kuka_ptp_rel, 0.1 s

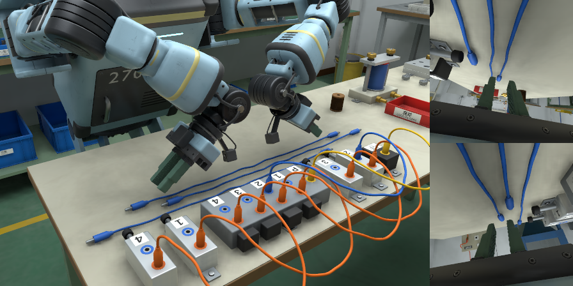R joints 139 0 -126 94 103 -104 -5, 457 -140 844, -2 -76 -65, 100 -3 0, 22. L joints 138 28 -127 113 83 -107 -12, 457 296 844, 3 76 -65, -100 4 1, 22. Torso joints 341. Base. Camera 1042 -428 1274, -72 51 -47, 58 82 1

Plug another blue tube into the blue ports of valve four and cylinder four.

R: PTP_REL {A1 -0.04, A2 0.83, A3 -0.34, A4 0.81, A5 -0.54, A6 0.32, A7 0.10}
L: PTP_REL {A1 -0.03, A2 1.01, A3 -0.51, A4 0.15, A5 -0.77, A6 0.25, A7 -0.40}
L: GRIP(17.5)
